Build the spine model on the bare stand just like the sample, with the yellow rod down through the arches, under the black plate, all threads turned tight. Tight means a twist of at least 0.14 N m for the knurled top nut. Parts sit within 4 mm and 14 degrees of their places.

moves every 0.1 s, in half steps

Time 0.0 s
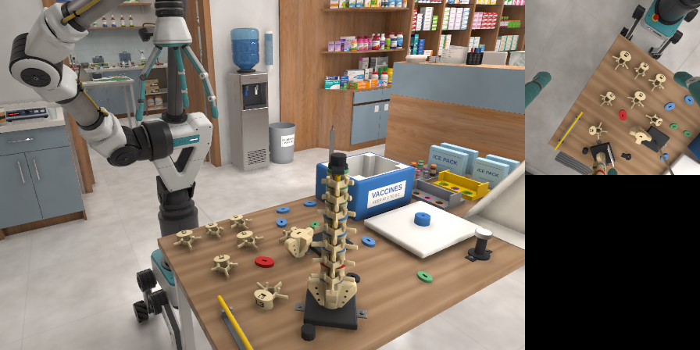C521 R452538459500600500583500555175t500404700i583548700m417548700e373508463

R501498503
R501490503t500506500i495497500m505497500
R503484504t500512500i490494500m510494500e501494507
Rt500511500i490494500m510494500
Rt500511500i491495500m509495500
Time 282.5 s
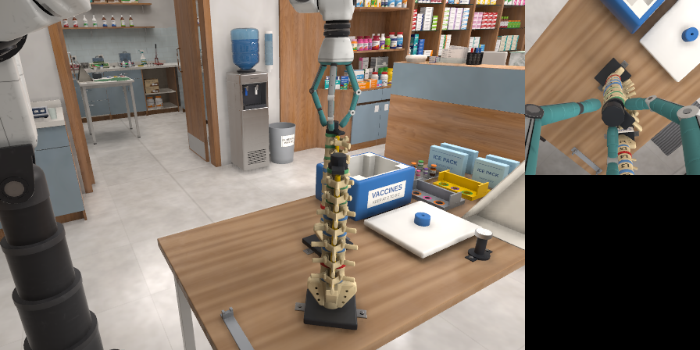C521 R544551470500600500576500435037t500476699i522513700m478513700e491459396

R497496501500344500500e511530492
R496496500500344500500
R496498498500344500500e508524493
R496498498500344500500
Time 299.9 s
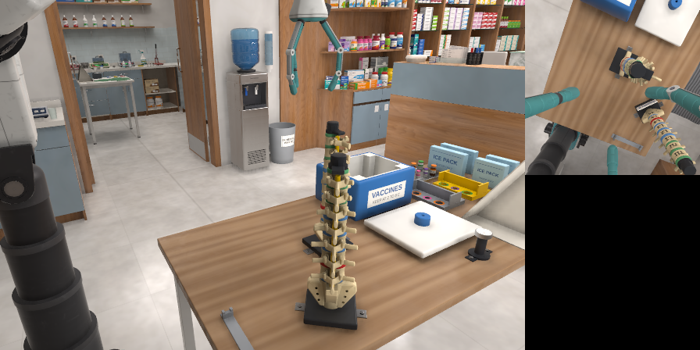C521 R528527467500600500539500408099t500444700i548527699m452528700e484441387

done
